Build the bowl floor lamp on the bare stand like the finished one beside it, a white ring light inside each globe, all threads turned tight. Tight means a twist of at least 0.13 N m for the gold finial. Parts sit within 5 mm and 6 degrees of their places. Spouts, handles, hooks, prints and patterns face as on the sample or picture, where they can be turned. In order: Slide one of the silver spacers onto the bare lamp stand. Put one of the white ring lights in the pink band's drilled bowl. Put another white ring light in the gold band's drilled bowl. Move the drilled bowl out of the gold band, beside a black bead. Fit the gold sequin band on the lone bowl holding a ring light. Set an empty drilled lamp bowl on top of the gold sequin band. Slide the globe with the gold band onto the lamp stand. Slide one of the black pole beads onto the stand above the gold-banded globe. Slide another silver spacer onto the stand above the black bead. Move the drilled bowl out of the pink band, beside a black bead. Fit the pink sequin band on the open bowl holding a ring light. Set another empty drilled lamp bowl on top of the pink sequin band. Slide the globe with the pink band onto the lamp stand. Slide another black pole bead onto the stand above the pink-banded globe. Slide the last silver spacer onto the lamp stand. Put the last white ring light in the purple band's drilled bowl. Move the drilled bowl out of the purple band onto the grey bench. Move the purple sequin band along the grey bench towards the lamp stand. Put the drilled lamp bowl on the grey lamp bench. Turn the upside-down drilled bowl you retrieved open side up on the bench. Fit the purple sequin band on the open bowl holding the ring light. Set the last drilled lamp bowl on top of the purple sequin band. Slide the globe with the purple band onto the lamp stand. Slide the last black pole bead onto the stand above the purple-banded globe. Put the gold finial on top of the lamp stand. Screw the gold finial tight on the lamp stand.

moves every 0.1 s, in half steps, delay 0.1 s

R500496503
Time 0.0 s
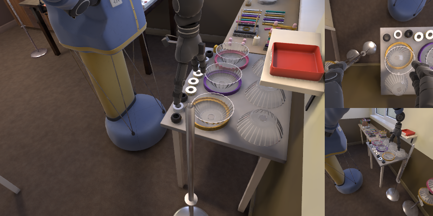C546 R510616391499600500549500587152t500408677i515590678m485590678e406498378

B496503500
B487510499
B476520498
B466529497
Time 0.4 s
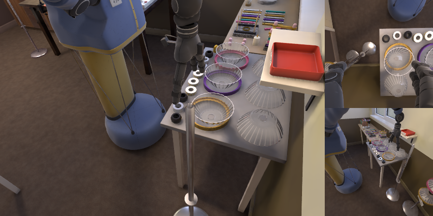C546 R508617394499600501549500587152t500408677i515590678m485590678e404498381

R496492511 B459534496
B456537496
B457536497
B463530497
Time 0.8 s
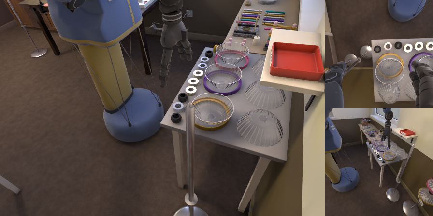C546 R498615416500600500550500586152t500408677i515590678m485590678e395498401

B473522498
B485513498
hold
hold
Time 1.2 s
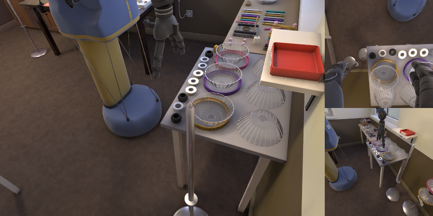C546 R493616427499600500551500586152t500408677i515590678m485590678e389499415

hold
hold
hold
hold
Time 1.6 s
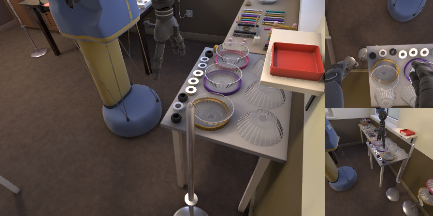C546 R493616426499600500551500586152t500408677i515590678m485590678e388498415

hold
hold
R500504503499498499500t500508500i500492500m500492500
R498514504497494497500t500512500i500488500m500488500
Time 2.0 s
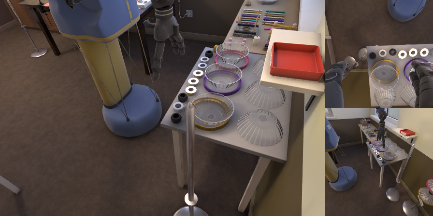C546 R493616426499600500551500586152t500408677i515590678m485590678e388498416

R496530504498486494500t500511500i500489500m500489500
R496544504496480493500t500509499i500490499m500490499
R497556503495474491500t500507499i500489499m500489499
R496560504495470488500t500506500i500489500m500489500
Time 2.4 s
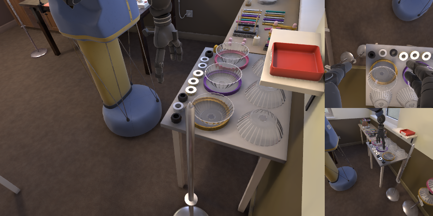C546 R493624426504600498540500592130t500422677i515575678m485575678e387501414

R494560502495468486500t500506500i500488500m500488500e465550472
R494554502497466484500t500507500i500487500m500487500e459554472
R496552501497466484500t500508500i500488500m500488500e459552475
R496550501497466484500t500508500i500488500m500488500e458552476
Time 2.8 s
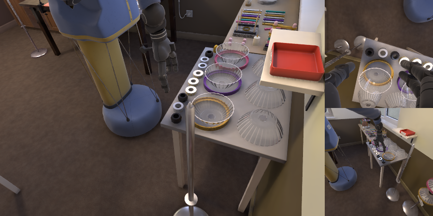C546 R492637426514599498517500599107t500431677i515560678m485560678e382509409

R496550501500466484500t500508500i500488500m500488500
R496550501500464484500t500509500i500488500m500488500
R499550501500464484500t500510500i500495500m500495500
R499550501502466485500t500510500i500496500m500496500
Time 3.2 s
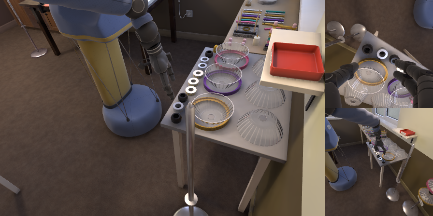C546 R492648426525597502491500600084t500440677i515546678m485546678e374519405

R499554501505466485500t500510500i500498500m500498500
R501554501505466485500t500499500i500499500m500499500
R503558503504468486500t500507499i500492499m500492499e489534491
R507558505504468486500t500503500i500499500m500499500e506518495
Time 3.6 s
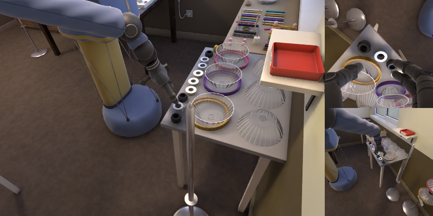C546 R492660426533594512466499594074t500448677i515544678m485544678e368529402

R509556508505472488500t500505500e520512496
R509550508505478490500t500504500i500499500m500499500e530504498
R508534506502484493500t500503500i500502500m500502500
R505520506502490496500t500502500i500501500m500501500
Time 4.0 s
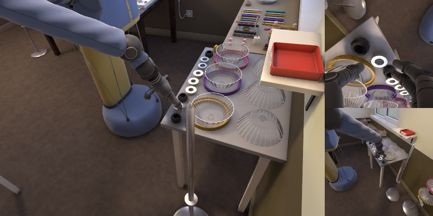C546 R494673428536591522449500586066t500454676i515542678m485542678e373530401

R503506503
hold
hold
hold
hold
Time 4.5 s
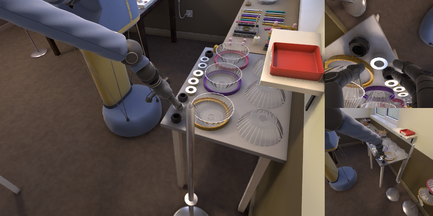C546 R495674428537590524446500584065t500455676i515543678m485543678e374531401

R500496503
R500494506
hold
hold
hold
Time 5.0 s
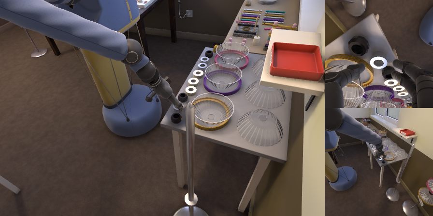C546 R495674428537590524446500584065t500455676i515543678m485543678e374531401

R503506503
R505518503
R508528503e531504499
R510530505e542492503
R508524506e537496502
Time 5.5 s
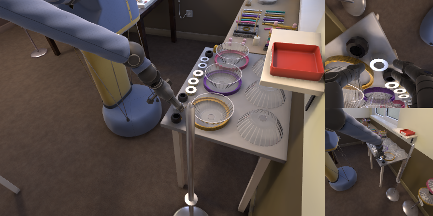C546 R496678428536590524446500584065t500455676i515543678m485543678e378532401

R505516506e520506498
R501508504e509510498
R500502503e503506497
Re501504499
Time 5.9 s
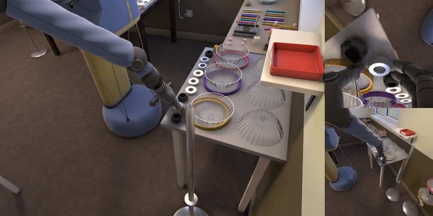C546 R498682429537590524446500584065t500455676i515543678m485543678e383531401

Rt500504500i500496500m500496500
Rt500505500i500495500m500495500
Rt500505500
Rt500505500i500495500m500495500
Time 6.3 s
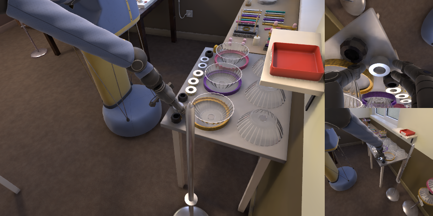C546 R498683429537590524446500584060t500458677i515541678m485541678e384531401

Rt500505500i500495500m500495500
Rt500505500i500495500m500495500
Rt500505500i500495500m500495500
Rt500505500i500495500m500495500
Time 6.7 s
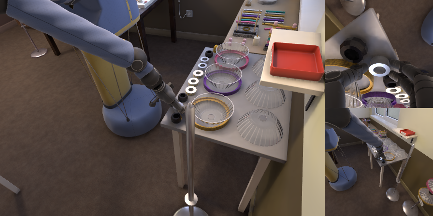C546 R498683429537590524446500584049t500463677i515535678m485535678e384531401

Rt500501500i500495500m500500501
Rt500501500i500499500m500499500
Rt500507498i500496499m500495499
Rt500513497i500493498m500490498
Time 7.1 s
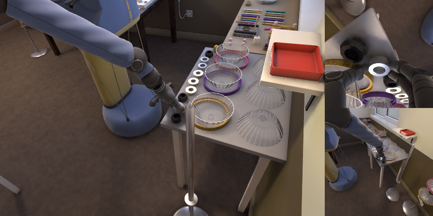C546 R498683429537590524446500584046t500465677i515532678m485534679e384531401

Rt500516495i500489497m500488497
hold
Rt500515496i500488497m500487497
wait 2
R500492503
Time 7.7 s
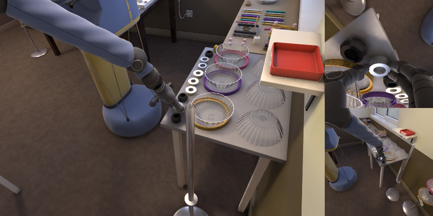C546 R498683429537590524446500584043t500467676i515531678m485533678e384531401

R500482503e499490499
R500466503e499476499
R500452503e499464499
R499446501e497458500
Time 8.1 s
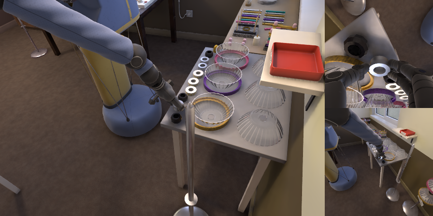C546 R498678429537590524446500584043t500467676i515531678m485533678e383528401

R499452501e499460499
R499454501e501462499
R500458503e501462499
R500460503e501466499
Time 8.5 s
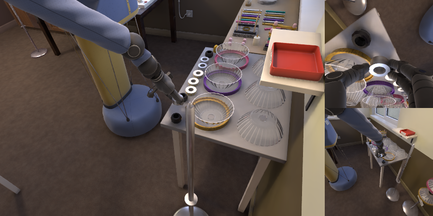C546 R498668429537590524446500584043t500467676i515531678m485533678e383518402

R500458503e501466499
R500456503e500464497
R500458503e501462499
R499466501e503470497
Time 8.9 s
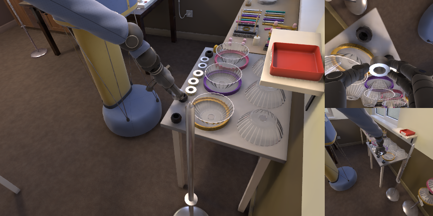C546 R498659429537590524446500584043t500467676i515531678m485533678e383510402

R499478501e504480496
R500490503e503494497
Re501504499
hold
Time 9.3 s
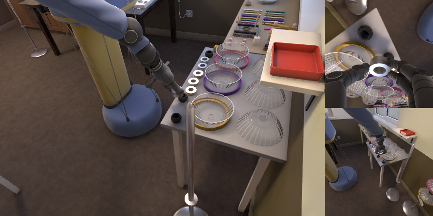C546 R498657429536590524446500584043t500467676i515531678m485533678e384504401

hold
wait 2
R499496501
R499494499
R496492496
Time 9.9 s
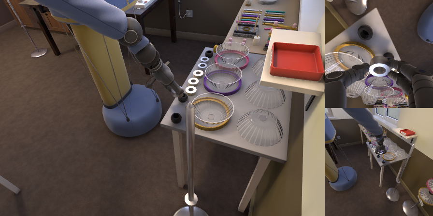C546 R498656429537590524446500584043t500467676i515531678m485533678e383505401

R496492493499502499500
R496490493
R495488491500502500500
R494488487500502500500
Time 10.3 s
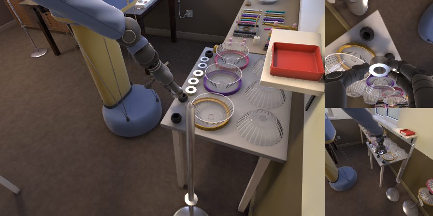C546 R497655427537590523447500585043t500467676i515531678m485533678e381504401

R493486483500504500500e490496501
R491484481500504500500e489492502
R493482480500504500500
R490484480500504500500
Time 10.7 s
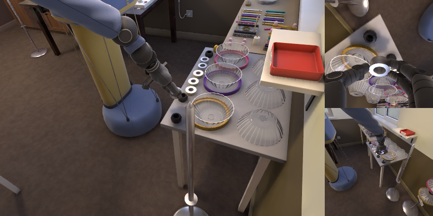C546 R496653423538590522449500586043t500467676i515531678m485533678e379503402

R490480477500506500500
R489480475500506500500
R487478474500506500500
R486476472500506500500e477494501
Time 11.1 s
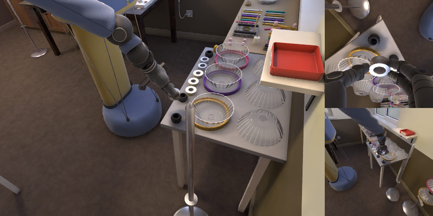C546 R494650418539590521452500588043t500467676i515531678m485533678e374502402

R485476471500506500500e479492503
R485474468499506499500e476494503
R484476469500508500500
R482474468500508500500
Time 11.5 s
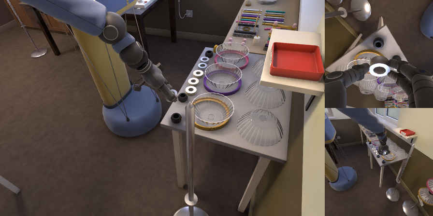C546 R491645411540589519456500590043t500467676i515531678m485533678e368500403

R481474469500508500500
R481472466499508499500e473496505
R478472466499508501500
R479470468499508501500
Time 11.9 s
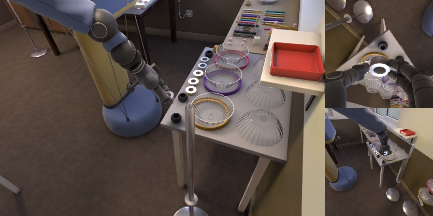C546 R487640403542589517462500592043t500467676i515531678m485533678e361499404

R478470466500510500500
R475472466500510500500
R474472467500510500500e470500505
R475472469500510500500e473498505
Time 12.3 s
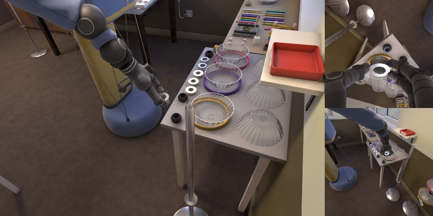C546 R482635395543589514468500595043t500467676i515531678m485533678e353498405

R475470469499510499500e468500507
R474472470500510500500
R471472470500510500500
R471472470500510500500
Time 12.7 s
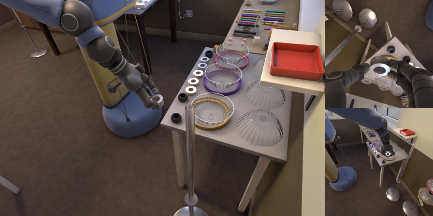C546 R477630388544589511475500597043t500467676i515531678m485533678e346498407

R472472471499510501500m500486496
R472474471499510501500
R473474473499510499500e471504507
R470476475500510500500e471506507
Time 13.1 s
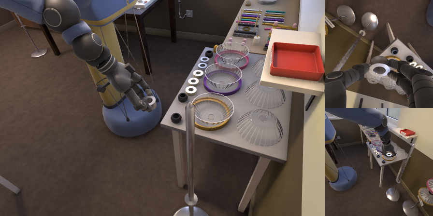C546 R471624381545589508483500598043t500467676i515531678m485533678e338499408

R472476477500510500500e468510507
R472478477500512500500e468512507
R470478478500512500500
R472478480500510500500
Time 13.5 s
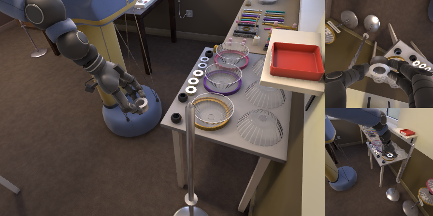C546 R465620375546589504491500600043t500467676i515531678m485533678e330500410

R473482481499510501500
R474482483497510500500
R474482486499510499500
R474484486500510500500e474524504
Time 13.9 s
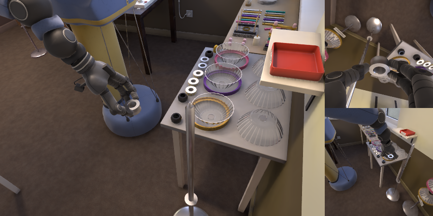C546 R459617370547588500498501600043t500467676i515531678m485533678e324502412

R475486487500510500500e474524504
R477488489500510500500e477522504
R478488490500508500500e479524503
R479488492500508500500e483526502
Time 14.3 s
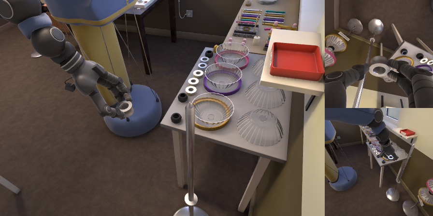C546 R454614366547588497506500600043t500467676i515531678m485533678e317506414

R482488492500508500500e481524503
R482492495499510501500e481524503
R485492495497508500500e483530502
R487492498499508499500e484534500
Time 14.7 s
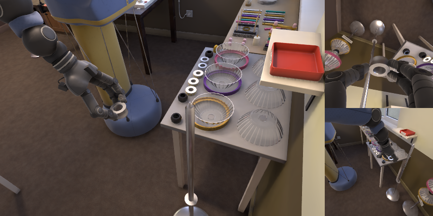C546 R450613364547588494512501599043t500467676i515531678m485533678e313511415

R487492498500508500500e484532500
R492494499500508500500e490532498
R494494500500506500500e490534498
R496494501500506500500e490536498
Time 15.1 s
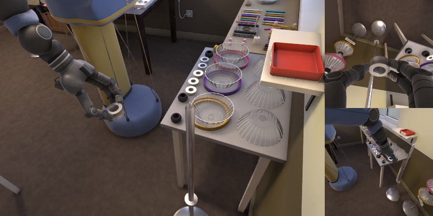C546 R448612362547588491518501598042t500467676i515531678m485533678e309516416

R497494503500506500500e490538498
R498496504500506500500e495534497
R500496503e496536496
R502496506499504499500e497534497
